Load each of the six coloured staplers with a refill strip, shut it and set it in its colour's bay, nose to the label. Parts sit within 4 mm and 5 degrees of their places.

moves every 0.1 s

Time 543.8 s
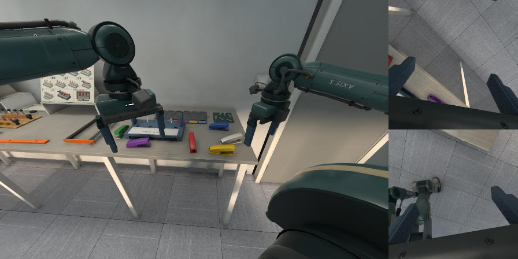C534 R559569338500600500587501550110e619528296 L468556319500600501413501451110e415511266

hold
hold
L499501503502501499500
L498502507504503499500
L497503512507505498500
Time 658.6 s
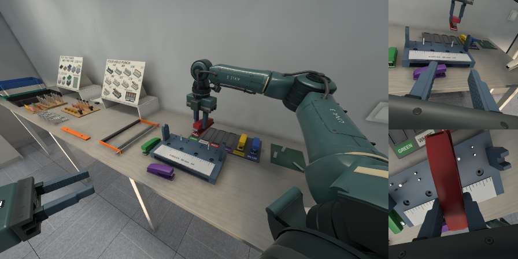C534 R512575371501600500580499440030e576528334 L442568298570518569570500429048e378564191

R534509537501495500500
R534513536501495500500 L500501500500500499500
R532518535501495500500
R530523533501494500500 L500500500
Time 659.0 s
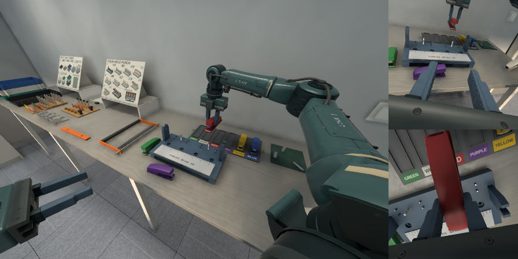C534 R526582386500600500584500446030e580532333 L441568298570518569570500429048e378564189

R527529530501494499500
R523535526501495500500
R517538520501496500500e497510502
R510538511500497500500e497511502
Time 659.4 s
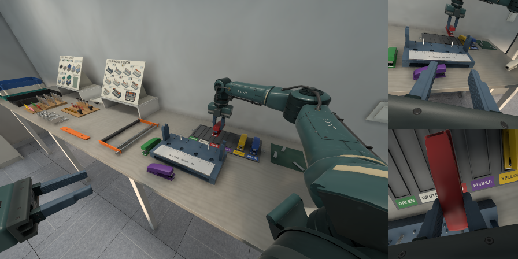C534 R536597396501600501588500452030e579537334 L441567298570518569570500429048e378563190

R504528505
R501513501501499500500
R499502500
hold
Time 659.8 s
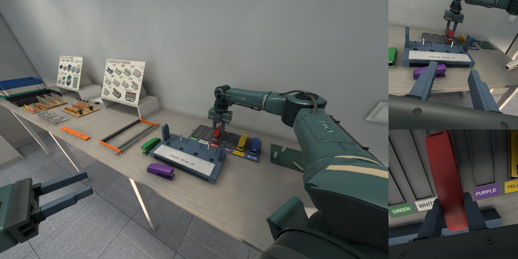C534 R536603396501600501589500454030e579540334 L441568298570518569570500429048e378564190

hold
hold
R504507508499500500500
R507515516497499501500
R508520517
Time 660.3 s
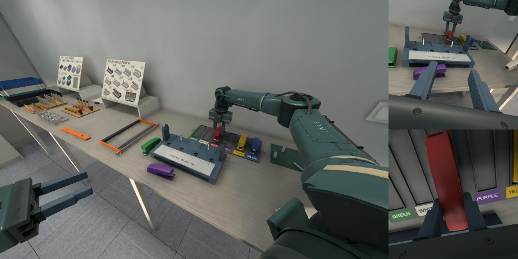C534 R538606399500600499589499454030e575542335 L441568298570517569570500429048e378564190

R506520514499500501500
R504516508499500501500
R502511503
R500505501
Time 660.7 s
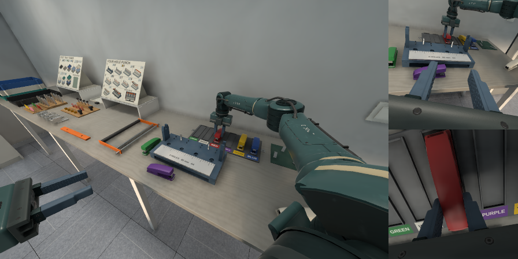C534 R540613403499600497589500455030e570546337 L441568298570518569570500429048e378564190

hold
R501501500
hold
R501501500500500500500
hold
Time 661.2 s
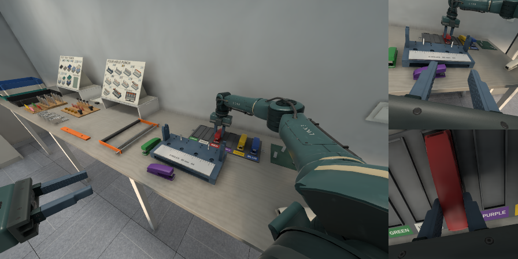C534 R540613403499600498589500455030e570546337 L441568298570517569570500429048e378564190

hold
R500501500500500500520
hold
hold
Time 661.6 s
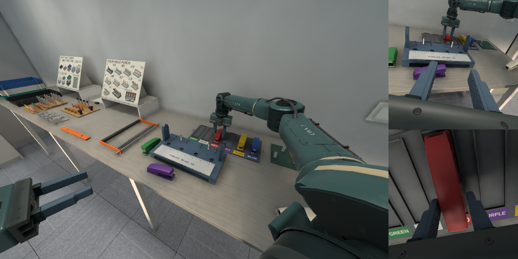C534 R540613403500600498589499455044e570546337 L441568298570518569570500429048e378564190

hold
R500500500
hold
R500492500
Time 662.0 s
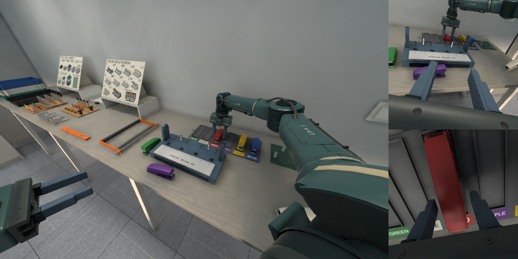C534 R540613403499600498589499455050e570546337 L441568298570517569570500429048e378564190

R499477500
R495466496500497500500
R488465488500491500500
R478472479500484500500
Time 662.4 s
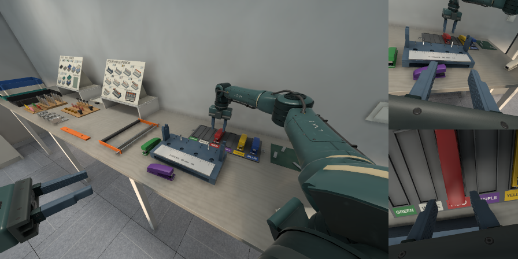C534 R536600400499600498593500463050e573541336 L441568298570517569570500429048e378564190

R470482471500478500500
R464491466500474500500
R462495465500473500500e502494498
R461497464500473501500e498494500
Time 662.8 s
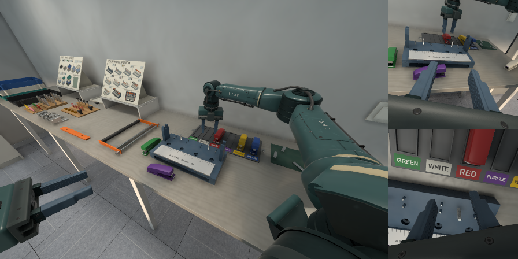C534 R521596386500600498600500500050e575538335 L441568298570517569570500429048e378564190

R461499464500473501500
R462500464500473501500
R462501464500473500500
R461502464500473500500
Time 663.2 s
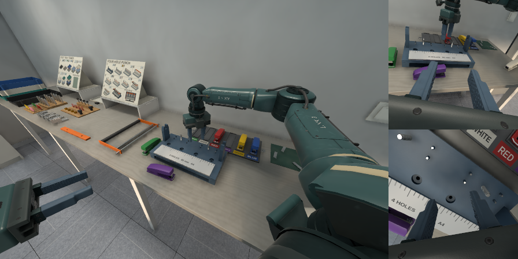C534 R504596370500600499592500539050e572537336 L441568298570518569570500429048e378564190

R461504464500473500500
R462507465500473501500e479498504
R462509465500473501500
R463511465500473500500
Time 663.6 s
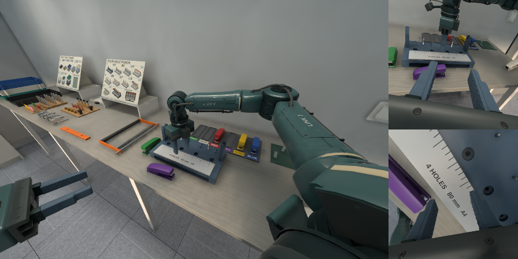C534 R488599355500600499570500572050e562536338 L441567298570518569570500429048e378564190

R463513465500473500500
R466514468500475501500
R470513472500478501500
R479510480500485500500
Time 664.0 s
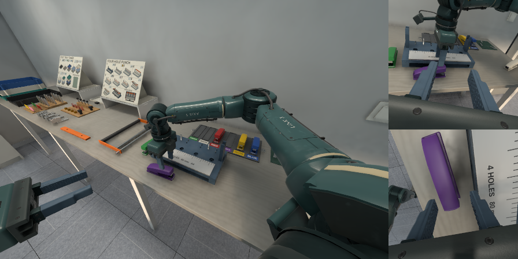C534 R474605342501600499540500591050e550539339 L441567298570518569570500429048e378563190

R490505491500493500500
hold
hold
hold
hold
